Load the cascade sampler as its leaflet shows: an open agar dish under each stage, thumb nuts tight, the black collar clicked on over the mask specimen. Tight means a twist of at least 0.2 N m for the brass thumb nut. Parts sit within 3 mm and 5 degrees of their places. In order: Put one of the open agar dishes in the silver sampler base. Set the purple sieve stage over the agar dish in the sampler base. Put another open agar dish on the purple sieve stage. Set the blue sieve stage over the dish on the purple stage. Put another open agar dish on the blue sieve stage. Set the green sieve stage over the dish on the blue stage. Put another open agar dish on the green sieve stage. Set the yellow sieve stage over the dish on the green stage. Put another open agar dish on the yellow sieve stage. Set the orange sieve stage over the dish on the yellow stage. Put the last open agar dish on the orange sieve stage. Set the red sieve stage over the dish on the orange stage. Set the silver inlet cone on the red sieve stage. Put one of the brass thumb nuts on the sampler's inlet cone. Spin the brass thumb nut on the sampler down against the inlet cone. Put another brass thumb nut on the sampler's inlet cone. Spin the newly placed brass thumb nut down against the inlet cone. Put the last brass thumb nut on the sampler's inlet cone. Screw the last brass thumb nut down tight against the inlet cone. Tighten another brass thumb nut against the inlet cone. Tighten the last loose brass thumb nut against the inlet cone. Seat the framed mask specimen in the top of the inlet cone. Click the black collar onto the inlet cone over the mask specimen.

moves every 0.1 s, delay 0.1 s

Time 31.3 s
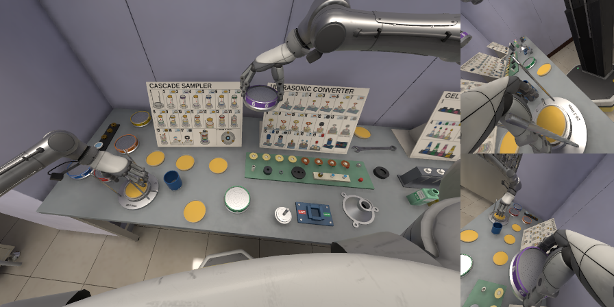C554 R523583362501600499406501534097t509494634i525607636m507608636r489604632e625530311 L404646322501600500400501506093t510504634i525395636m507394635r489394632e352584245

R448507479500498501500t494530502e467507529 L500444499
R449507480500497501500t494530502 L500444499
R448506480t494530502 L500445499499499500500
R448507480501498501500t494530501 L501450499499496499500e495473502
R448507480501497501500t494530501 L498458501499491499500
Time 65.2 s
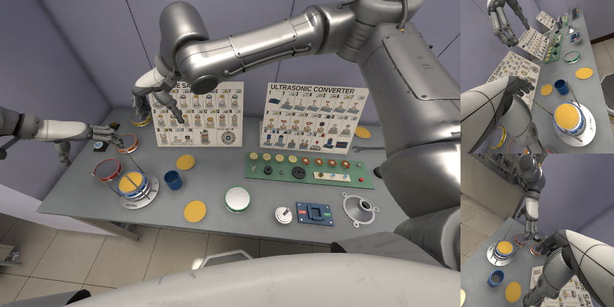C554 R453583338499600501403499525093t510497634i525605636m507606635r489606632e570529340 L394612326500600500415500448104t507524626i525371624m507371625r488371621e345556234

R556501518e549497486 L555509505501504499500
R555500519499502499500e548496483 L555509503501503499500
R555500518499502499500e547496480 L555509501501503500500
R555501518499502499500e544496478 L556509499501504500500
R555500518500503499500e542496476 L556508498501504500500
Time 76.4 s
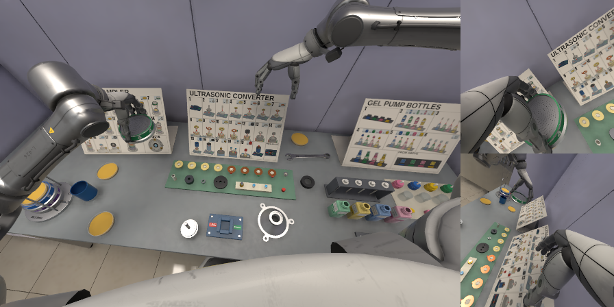C554 R537583367500600500407500537094t510496634i525606636m507606636r489606632e630525304 L423601349500600500498500400098t509509633i525396636m507394635r489400631e367594270

R533499514500499500500i500502500 L467498487500496500500t501467504
R544499519 L456499483500495500500t501467504
R549499521500499500500 L451499481500494500500t501467504
R551500522500499500500 L450499480500493500500t501467504
R550504522500498500500e501504500 L451499480500493501500t501467504
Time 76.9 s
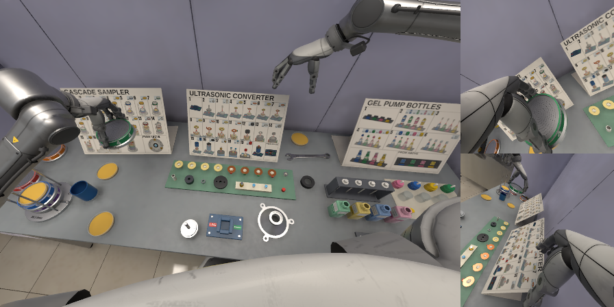C554 R556583375499600500406499535103t509492634i525611635m507610636r489612632e634526299 L405601343500600500505500400098t509509633i525396636m507394635r489400631e358592254

R549510522e499505503 L451499481500493501500t501467504i498520500
R545517521 L450499482500493500500t501467504
R542526519500499499500 L450499481500493500500t501467504
R535536515 L450500480500493501500t501467504
R527545511500499499500 L451499481500493501500t501467504
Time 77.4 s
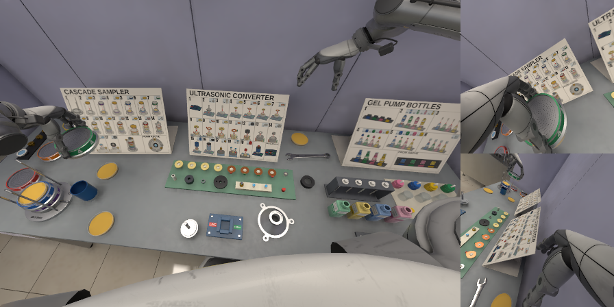C554 R581591387499600500406499533103t509492634i525611635m507610636r489612632e635530299 L379601333501600500518500402098t509509633i525396635m507394635r489400631e352587233

R518550507501499499500 L451499481499493501500t501467504
R510552504501499500500e494522512 L451499481499494501500t501467504m500512500
R504554501501499500500 L450500480500494500500t501467504
R501554500501499499500 L450499480500493500500t501467504
R500555499500499499500 L451499481500493501500t501467504
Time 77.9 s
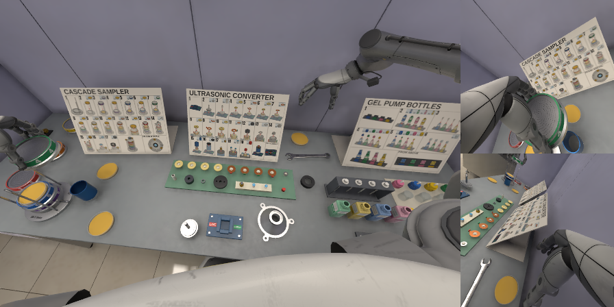C554 R590617391498600500405498531103t509492634i525611635m507610636r489612632e633542304 L352601324501600500529500404098t509509633i525396635m507394635r489400631e350583217

R500555499500499500500 L451499481500493501500t501467504
R501554499501498500500e488529511 L451501481500493501500t501467504i498521501
R501552498 L453505482499494501500t501467504e502502494
R500542498 L464519485499494501500t501467504e505511496
R500530498 L477534490500495501500t501467504e507517496
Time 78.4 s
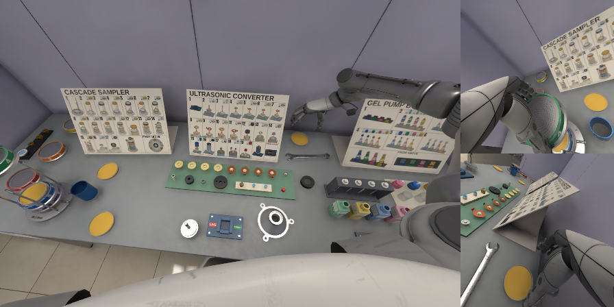C554 R590647391499600500404499528103t509492634i525611635m507610636r489612632e628559310 L325602314501600500541500409098t509509633i525396635m507394635r489400631e351583209

R500515500 L489543495500497501500t501467504
L498545498t501467504
L502538499t501467504
L502527499t501467504
L502514500t501467504
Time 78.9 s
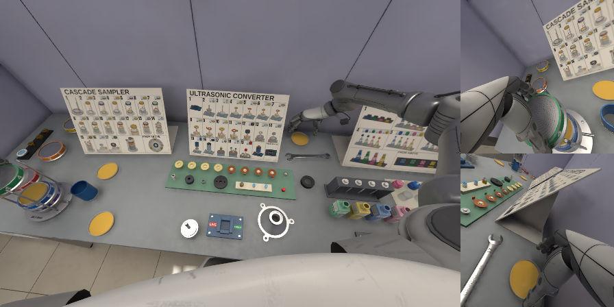C554 R590655391499600500404499528103t509492634i525611635m507610636r489612632e626564311 L319623312501600500545500411098t509509633i525396635m507394635r489400631e356593207

Lt501467504
Lt501467504
Lt501467504
Lt502467504
Lt502468504
Lt502468504
Lt502468504
R502499499 L502498499t502468504
L503498499t502468504
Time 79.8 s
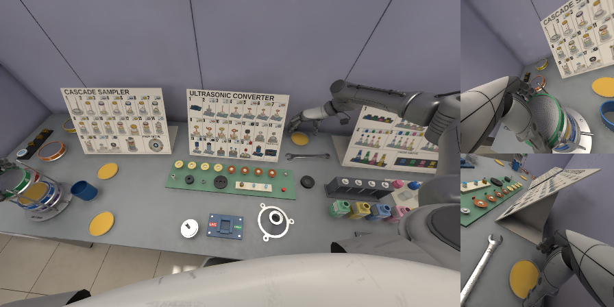C554 R590655391499600501404499528103t509492634i525611635m507610636r489612632e626564311 L319627312500600500545500411098t509509633i525396635m507395635r489400631e357595207

R502499499 Lt502468504
Lt502468504
Lt502468504
Lt502468504
R500503499 L500502499t502468504
R500511499 L500510499t502468504
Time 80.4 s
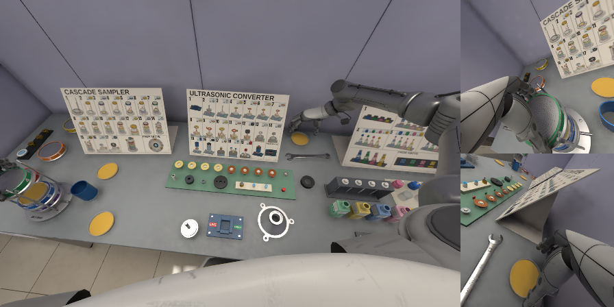C554 R591655391499600501404499528103t509492634i525611635m507610636r489612632e626564311 L320627312500600500545500411098t509509633i525396635m507395635r489400631e357595207

R500517498500499501500 L500520499t502468504
R501520498 L499530499499500500500t502468504
R500520499500500500500 L499532499t502468504
R500515500 L500526499t502468504
R501509499 L501517499500500500500t502468504
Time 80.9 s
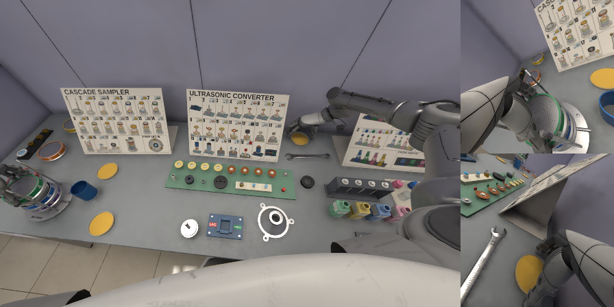C554 R590665391498600500404498528103t509492634i525611635m507610636r489612632e623570312 L319641312501600499545499411098t509509633i525396635m507395635r489400631e359600207

L501511498t502468504
R500500498 L501506499t502468504
Lt502468504
L500500499t502468504
Lt502468504
Lt502468504i497521501
Rt500503500i500499500m500498500r500498500 Lt501481503i498513501m500507500r500502500
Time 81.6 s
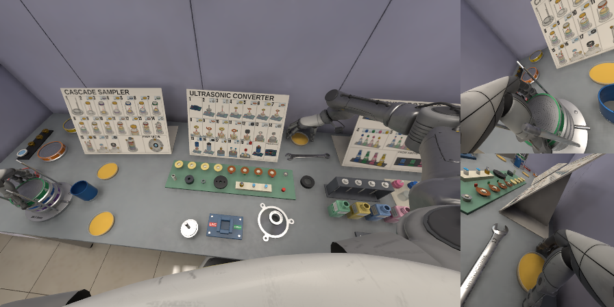C554 R590667391499600500404499528103t509492634i525611635m507610636r489612632e622572312 L319646312501600498545498411098t509509633i525396635m507395635r489400631e361603208

Rt501507500i500496500m500494500r500495500 L501500500t500497501i500502500m500501500r500501500
Rt501509500i500493500m500491500r500492500 Lt500501500i500499500m500499500r500499500
Rt502510500i500491500m500490500r500490500
Rt501504500i500490500m500495500r500490500 Lt500499500i500499500m500499500r500498500
Rt501504500i500497500m500495500r500496500 Lt500500499i500499500m500499500
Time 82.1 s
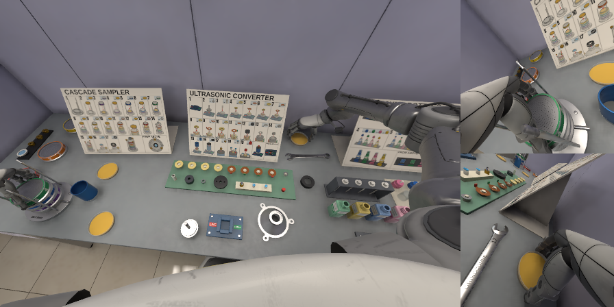C554 R590667391499600500404498528082t511502634i525601636m507601635r489601632e622572313 L319646312501600498545498411102t508512632i525394635m507393635r488399631e361603208

Rt500503500i500501500m500499500r500496500 Lt500504497i500496500m500496500r500496500
Rt501512501i500498501m500498500 Lt500504497r500496500
Rt501519500i500492501m500496500 Lt500503499i500497501m500495500r500496500
Rt501525499i499487500m500492499 Lt500500501i500496499m500496499r500494500
Rt501524499r500497500 Lt500498501i500496499r500492500
